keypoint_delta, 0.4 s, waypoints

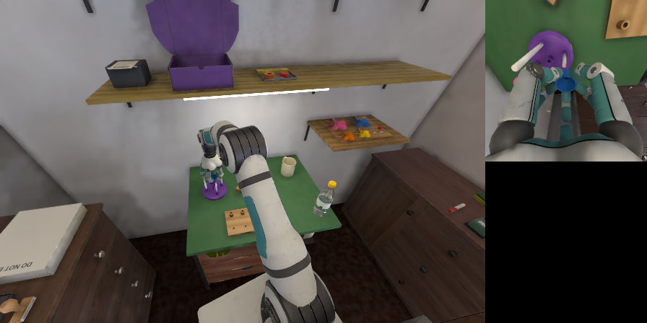R -154 698 681, 0 100 0, -74 0 -68, 31, tips 0 -23 146, 22 -7 145, 14 19 145, -14 20 146, -22 -7 146. Base. Camera 1669, 0 66 76, 100 0 0

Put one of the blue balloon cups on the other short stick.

R498505503488500491511500512t500509496i492503496m495492496r504489495l510503495
